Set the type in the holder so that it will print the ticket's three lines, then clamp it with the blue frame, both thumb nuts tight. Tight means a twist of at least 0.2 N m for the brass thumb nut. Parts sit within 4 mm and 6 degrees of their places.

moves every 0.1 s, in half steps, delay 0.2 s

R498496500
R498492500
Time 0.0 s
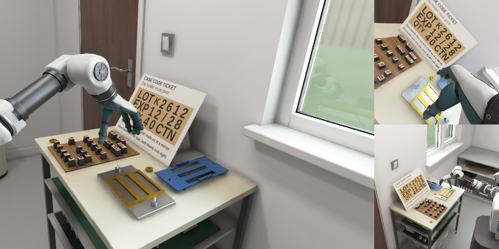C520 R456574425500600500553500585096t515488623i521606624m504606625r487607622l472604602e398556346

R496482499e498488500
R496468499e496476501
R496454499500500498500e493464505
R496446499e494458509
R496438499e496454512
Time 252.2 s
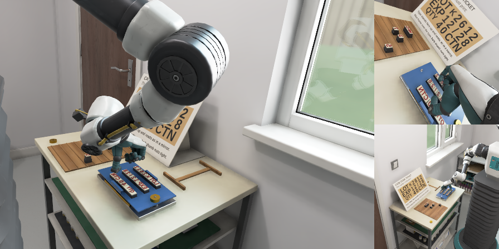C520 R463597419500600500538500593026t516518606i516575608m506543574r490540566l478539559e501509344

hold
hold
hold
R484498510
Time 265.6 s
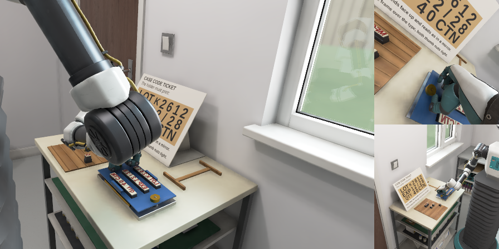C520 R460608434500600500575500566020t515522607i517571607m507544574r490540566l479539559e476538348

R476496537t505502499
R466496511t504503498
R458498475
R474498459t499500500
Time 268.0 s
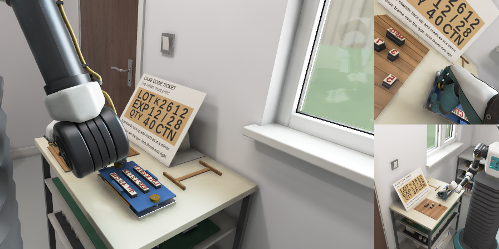C520 R450607434500600500575500566020t518523606i517572608m507544574r490540566l479539559e466544346

R518498466
R529498495i500495499
R540498529i500498500
R524498540i500500501
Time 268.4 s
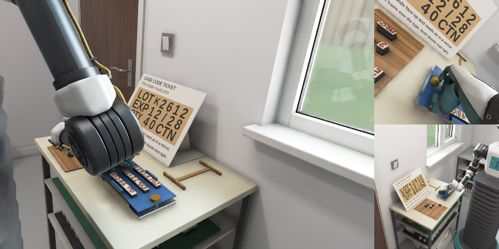C520 R455607429500600500575500566020t517523606i517572607m507544574r490540566l479539559e471540342

R491498533i500501500
R472498524i500501500
R467496525
R474494534
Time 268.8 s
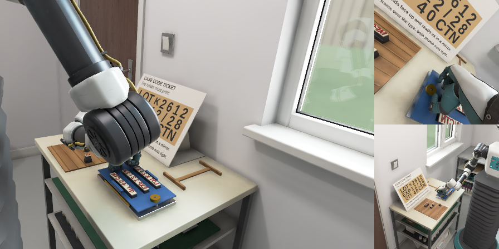C520 R460608434500600499575500566020t516523606i517570608m507544574r490540566l479539559e476538348

R475496539t505501499
R465496513
R456498474t502502499
R474498459t499500500
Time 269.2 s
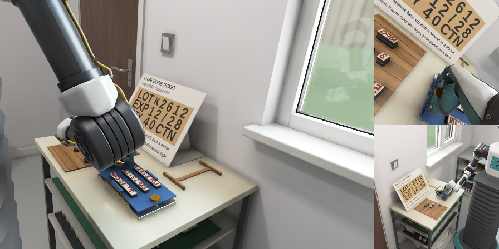C520 R455607439500600500575500566021t517522607i517571608m507544574r490540566l479539559e470542351

R505496468
R524498476
R527498474
R522498465
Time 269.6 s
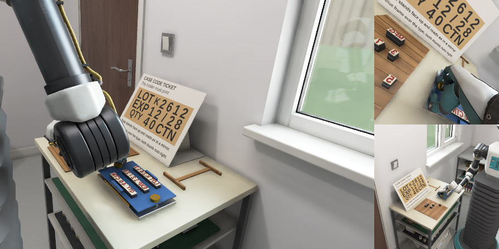C520 R450607435500600500575500566020t517523606i517572608m507544574r490540566l479539559e466544346

R514498462i500496499
R505498472i500496499
hold
Ri499500500
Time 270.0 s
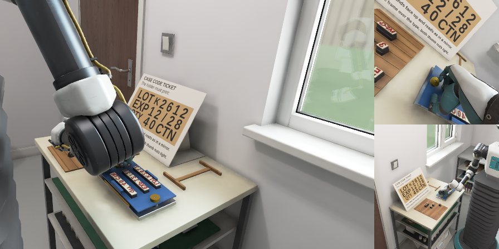C520 R455607429501600500575500566021t517523606i517572608m507544574r490540566l479539559e471540342

Ri500501500
hold
hold
R521498522
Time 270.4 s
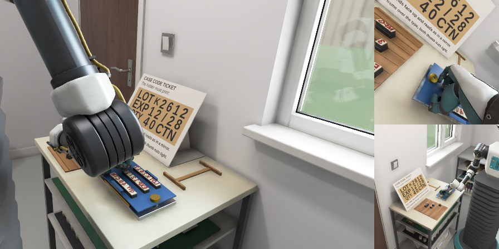C520 R455607427500600500575500566020t517523606i517571607m507544574r490540566l479539559e472539341

R540496541
R525496545
R491498529
R470498521
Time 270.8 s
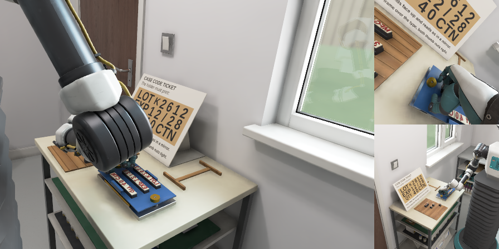C520 R459607431501600500575500566020t517522606i517571607m507544574r490540566l479539559e476538345

R465496527
R471496538t506500501
R475498540t507501500
R466498509t505502499
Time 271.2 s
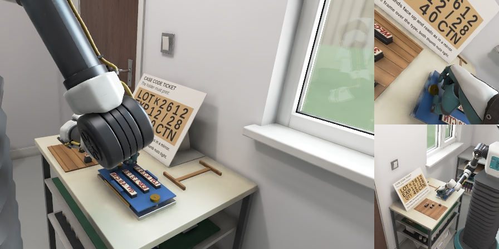C520 R457607435500600499575500566021t512521607i517571607m507544574r490540566l479539559e473540349

R456498472t502502499
R473498457t499501500
R503496468t498500500
R524498478
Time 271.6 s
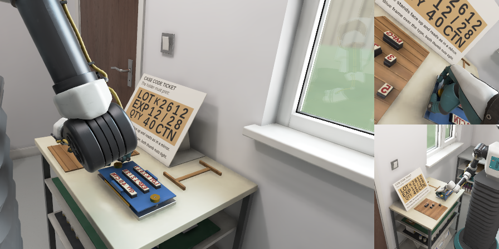C520 R451608438500600500575500566020t519523606i517571607m507544574r490540566l479539559e466544349

R529500472
R522500463t499500500i499496499
R518498466
R529496495i500495499
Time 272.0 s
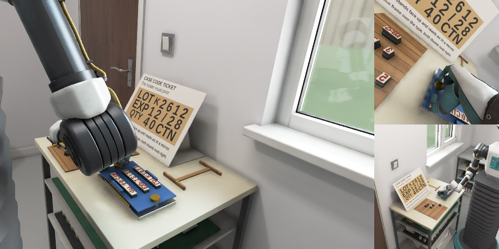C520 R453607433501600500575500567022t517523606i517575608m507544574r490540566l479539559e469542345

R540496531i500498500
R524498540i500501500
R492498533
R470498521
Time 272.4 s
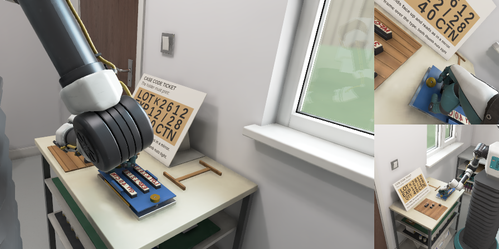C520 R459607431500600500575500566019t517523606i517570607m507544574r490540566l479539559e476538345

R467496525t502500500
R472496534
R477496539t505501499
R466496511
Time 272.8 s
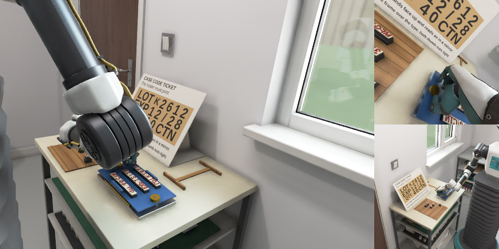C520 R457608435500600499575500566021t514522607i517571607m507544574r490540566l479539559e473540348

R458498475
R472498459t499501500
R503496468t499500500
R524496476
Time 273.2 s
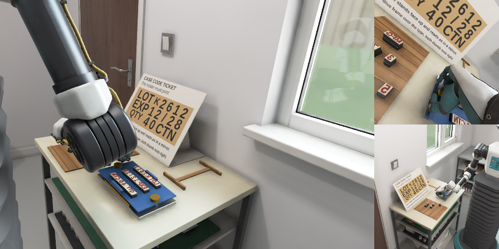C520 R451608438500600500575500566020t518522606i517571607m507544574r490540566l479539559e466544349

R529498472t499500500
R522500463i499496499
R518498466
R529498495i500495499
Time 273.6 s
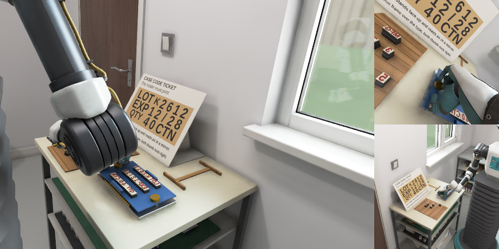C520 R453607433501600500575500567022t517523606i517575608m507544574r490540566l479539559e469542345

R540496531i500499500
R523498542
R491498531i500501500
R470498521
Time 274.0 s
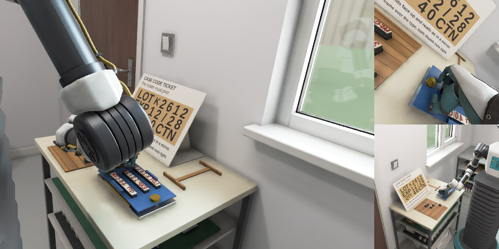C520 R459607431500600500575500566019t517523606i517570607m507544574r490540566l479539559e476538345

R467496527
R471496538t506500501
R475498539t507501500
R466498511t505502499
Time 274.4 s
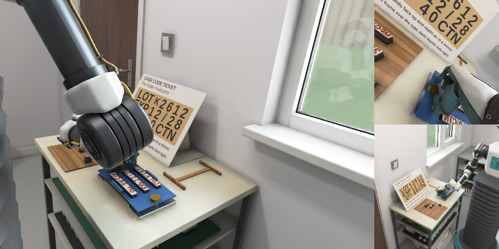C520 R457607435500600499575500566021t512522607i517571607m507544574r490540566l479539559e473540348

R458498473
R474496459t499500499
R504496466t498500500
R522498475
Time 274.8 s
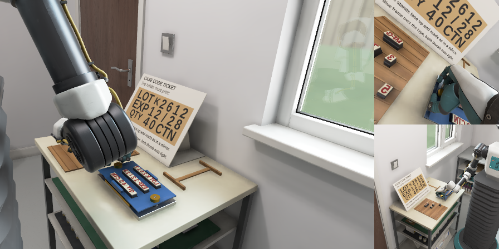C520 R451608438500600500575500566020t519523606i517571607m507544574r490540566l479539559e466544349

R529500472
R522500463
R518498464i499495499
R529498495i500495499
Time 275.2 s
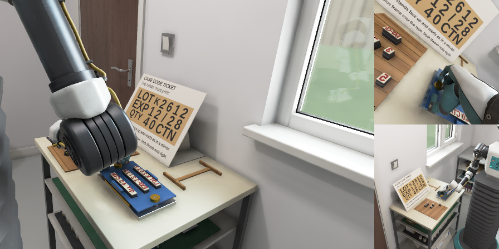C520 R453607433501600500575500567022t517523606i517575608m507544574r490540566l479539559e469542345

R540496529i500498500
R521498542i500501500
R491498531i500501500
R472498524
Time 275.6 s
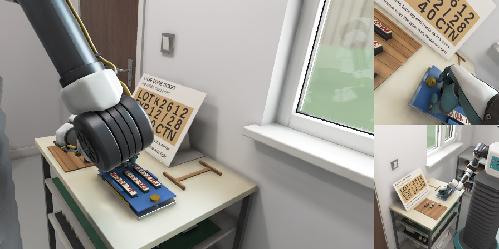C520 R459607431500600500575500566020t517523606i517570607m507544574r490540566l479539559e476538345

R467496527
R471496538t505500500
R480498537t506502499
R484498501
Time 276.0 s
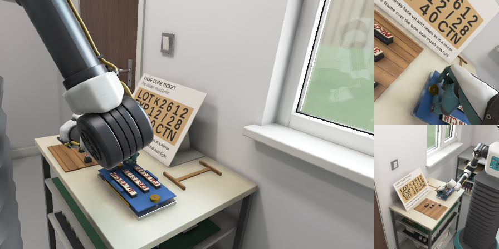C520 R457607435500600500575500566021t513521607i517571607m507544574r490540566l479539559e473540349

R485498457
R492498440t499500500
R501496456
R504498466
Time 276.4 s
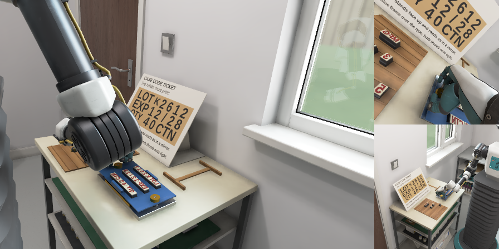C520 R454608436501600499575500566020t519523606i517571607m507544574r490540566l479539559e469542348

R501498470t499500500
R507498483i500495499
R516498501
R517498509
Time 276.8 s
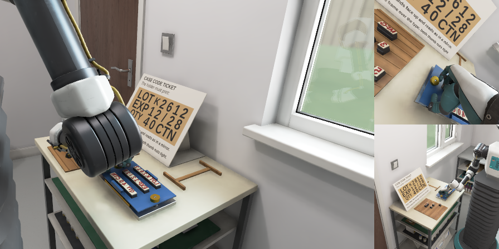C520 R455607429501600500575500566021t517523606i516574608m507544574r490540566l479539559e470540342

R509498506i500501500
Ri500501500
hold
hold
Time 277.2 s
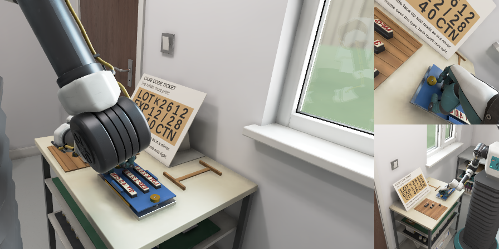C520 R457607429500600500575500566019t517523606i517570607m507544574r490540566l479539559e474538343

R498498524
R496498548
R491498553
R488498538
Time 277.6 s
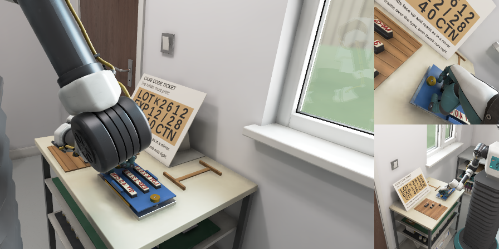C520 R457607430500600500575500566020t517523606i517571608m507544574r490540566l479539559e474539343

R491496531
R494496534
R489496520
R480498501t500503498
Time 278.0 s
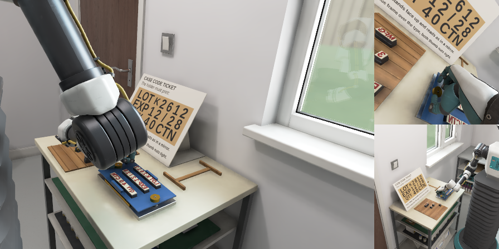C520 R456607437500600500575500566022t516521607i517571608m507544574r490540566l479539559e471541350

R479498468
R488496449t500500499
R501496447t500499500
R507498461
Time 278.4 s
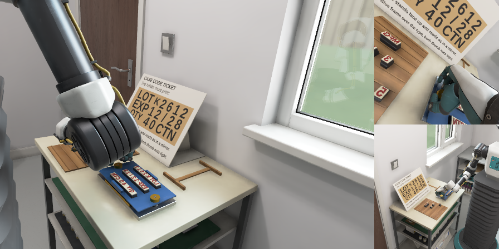C520 R453607439500600500575500566019t517523606i517571608m507544574r490540566l479539559e468543350

R505500468
R503500470i500495499
R507498483i501494499
R516498503
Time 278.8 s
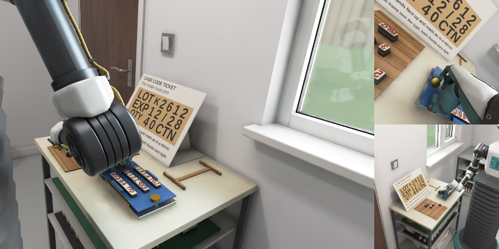C520 R454607430501600500575500566022t517523606i516575608m507544574r490540566l479539559e470541343

R517498533i500499500
R508498550i500501500
R495496552
R488498538
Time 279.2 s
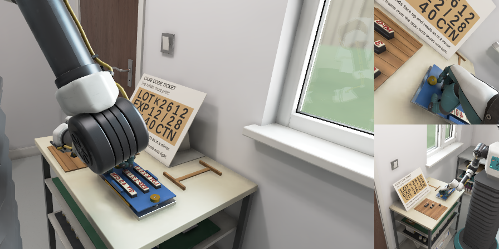C520 R457607430500600500575500566020t517522606i517569607m507544574r490540566l479539559e473539344

R489496533t500501500
R493496531
R489496520
R480500501t500503499
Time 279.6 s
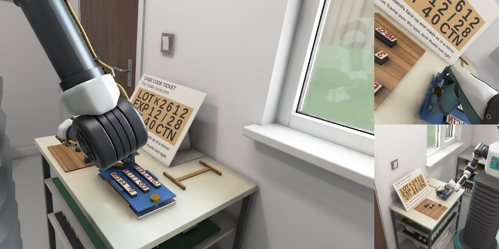C520 R456607438500600500575500566022t516521607i517571608m507544574r490540566l479539559e471541350

R481500470
R488496449t500501500
R501496447t500499500
R507496461
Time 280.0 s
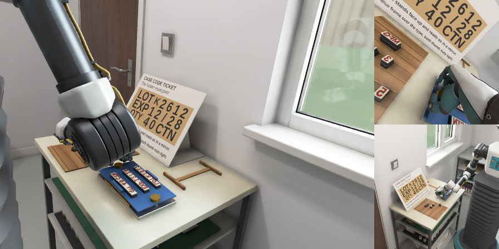C520 R453608439500600500575500566019t517523606i517571608m507544574r490540566l479539559e468543350

R506500466
R501500470i500495499
R507500483i500494499
R515498505i500495499
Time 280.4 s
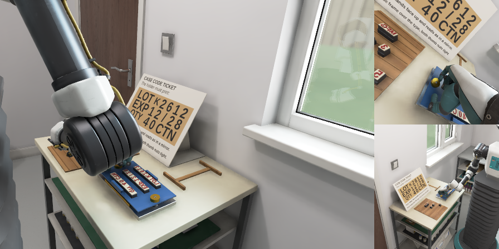C520 R455607430501600500575500566022t517523606i517575608m507544574r490540566l479539559e470541343

R517498531i500499500
R508498550i500501500
R495496552
R487496540i500501500
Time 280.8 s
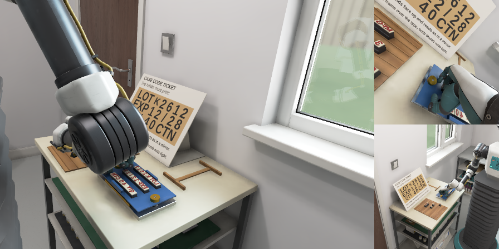C520 R457607430500600500575500566020t517522606i517569607m507544574r490540566l479539559e473539344

R489496531t500501500
R493496531
R489498520t500503499
R480498501t499503498
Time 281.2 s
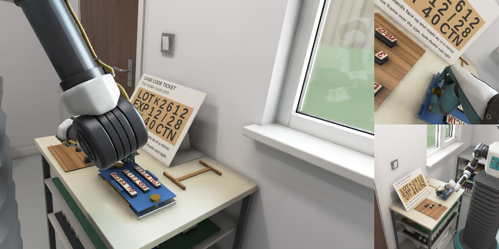C520 R456607438500600500575500566022t517521607i517571608m507544574r490540566l479539559e471541350

R481498470
R488496449
R501498447t500499500
R507498461t500499501
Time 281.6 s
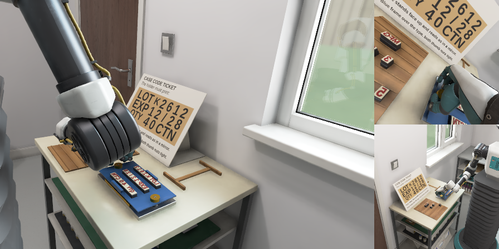C520 R453607439500600500575500566019t517523606i517571608m507544574r490540566l479539559e468543350

R506500466
R501500470i500495499
R507498483i500495499
R516496501i500495499
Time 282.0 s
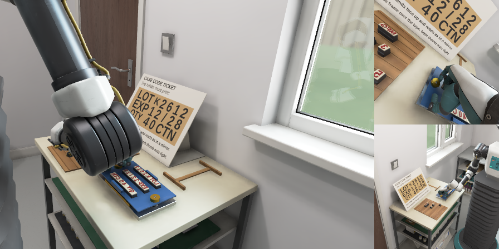C520 R455607430501600500575500566022t517523606i516575608m507544574r490540566l479539559e470541343

R517498507i500499500
Ri500501500
hold
R498496502
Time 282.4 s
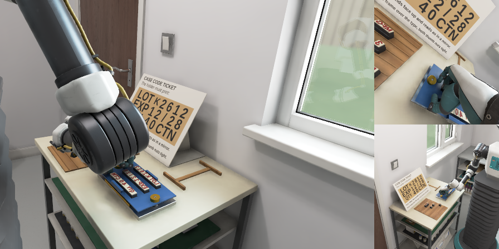C520 R457607429500600500575500566019t517523607i517570607m507544574r490540566l479539559e474538342

hold
R494498509500486500500
R490498523500462500500
R489498533500440500500
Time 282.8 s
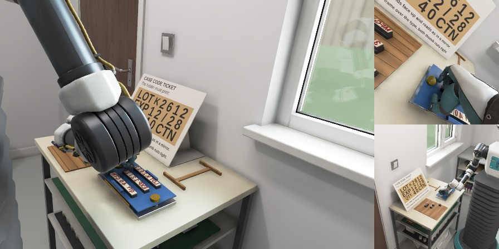C520 R457607429500600500575500567020t516523607i517571608m507544574r490540566l479539559e474538343

R489498531500432500500
R493498519500430500500
R494498509500430500500
R497496504500444500500
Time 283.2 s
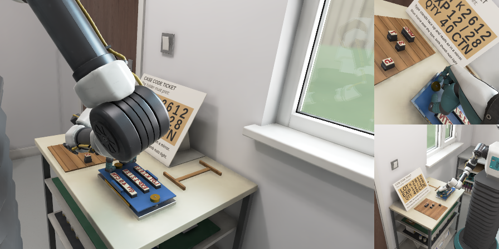C520 R456608434501600500545500589020t517523607i517571608m507544574r490540566l479539559e480534345

R496498499500468502500
hold
hold
hold
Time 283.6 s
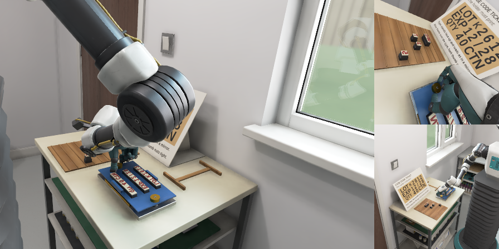C520 R456608435500600500515500599020t517523607i517571608m507544574r490540566l479539559e490526348

R500498502t501506500i501494500
R501498504i500498500
Rt501508497i501493497m500500498r500500498l500500499
R498496502500504498500t500502500i500495500m500500501r500499500l500500501
R498496502500516498500t499496500m500500501
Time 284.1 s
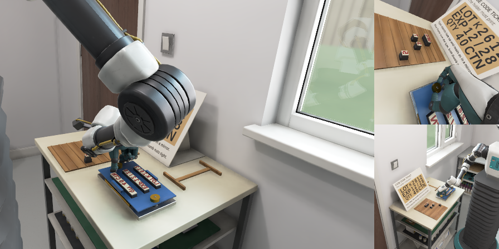C520 R456608435500600500515500599014t517527607i517568608m507544574r490540566l479539559e490525348

R496496501500532500500t500500499i500498500m500500501l500500501
R498498500500550500500t501509496i502492496m500500497r500501498l500501498
R496498499500562500500t502518493i503487492r500500497l501500497
R496498499500566498500t502517493i503486492m500500497r500500497l501500497
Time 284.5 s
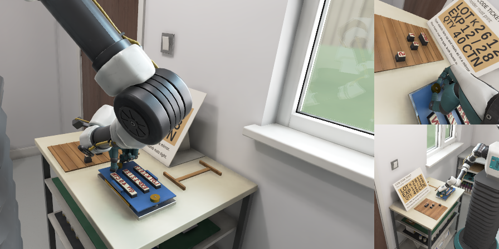C520 R456607435500600500524500597014t517525607i518564608m507544574r490540566l479539560e488528347

R496498501500568498500t503519492i503483491m500500497r500500497l501501497
R496498501500568498500t503519492m500500497r500500497l501500497
R495498503500570500500m500500497r500500497l500500498
R495498505500568500500m500500497r500500497l500500498
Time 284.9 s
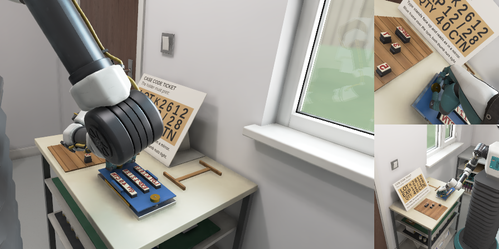C520 R456607435500600500562500579012t517528606i520564607m507544570r490540563l479539557e476537346

R495498505500568500500
R495498505500568498500t508519491m500500497r500501497l500501498
R497498506500568500500
R497498506500558500500i496483490m500500497l500501498
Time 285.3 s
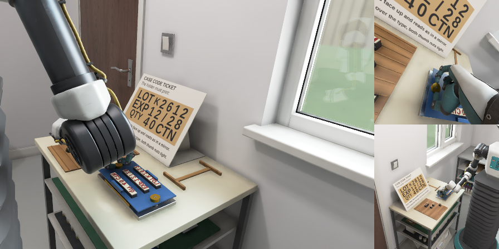C520 R456607434500600500590500544010t513529606i525563608m507544567r490540559l479540554e466545351

R499498504500544500500
R499498504500524498500t509518491i495483489m500501498r499501499l500501499
hold
Rt510518491i493483488r500502499
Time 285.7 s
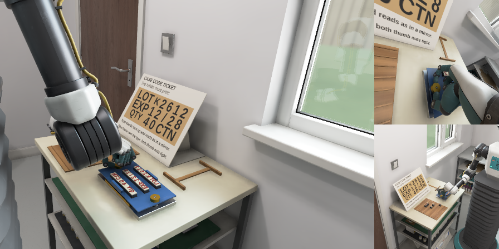C520 R455607434500600500600500506009t514529607i529562607m507544563r490541557l478541552e459548358

Ri497482489
Rt510517491i499483490
Rt504509495i501490495
Rt497501500i503498500r500499500
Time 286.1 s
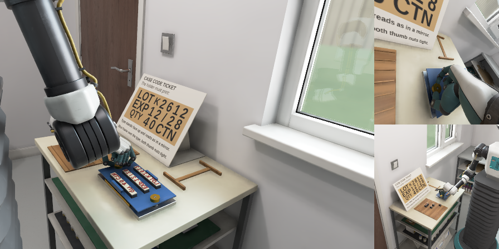C520 R455607435500600500600500503011t516529608i519564608m507545562r490542556l478542551e458548359

R502500502500488500500t496499499i503502500
R502500502500462500500t496496500i502504500
R502502500500440500500t498493501i500508500m500499503r499499502l500499501
R503500496500430500500t500493501i498507500m500499507r500499504l500499504
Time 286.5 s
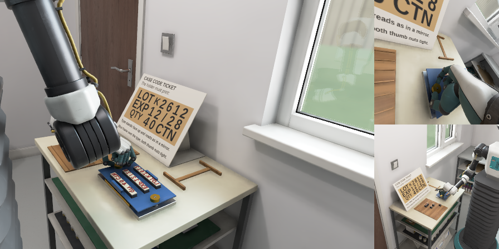C520 R455607435500600500600500505012t516528608i521565608m507545562r490542556l478542551e459548359

R503500496500428500500t501495499i497504500m500499509l500499503
R502500498500428500500m500499507r500499506l501499505
R500500502500430500500t501499499m500500505l500500503
R498498502500428500500t501501499i498500500r500500504l500500503
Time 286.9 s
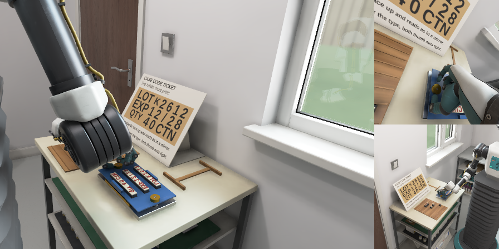C520 R456608435500600500590500545022t515521607i519572608m507544569r490541559l478540554e466544351

R496498501500428500500t501502500i498500500r500500502l500500502
R498498502500428500500i498500500r500500502
R498498502500430502500r500500502
R498498502500430502500t500501500
